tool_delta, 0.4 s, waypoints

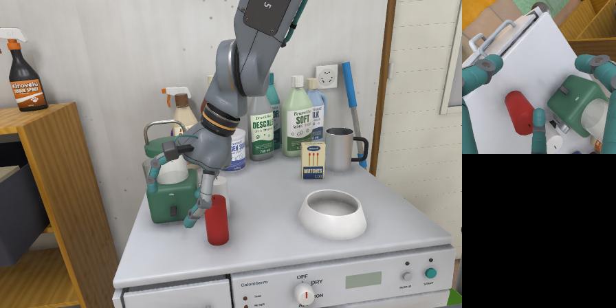R -108 255 452, -50 87 4, -37 -25 90, 90, tips 0 -53 147, 46 27 147, -46 27 147. Camera 1229, -3 36 93, 100 8 0

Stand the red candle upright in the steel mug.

R452529472493496514501t500499500i501500500m499500500
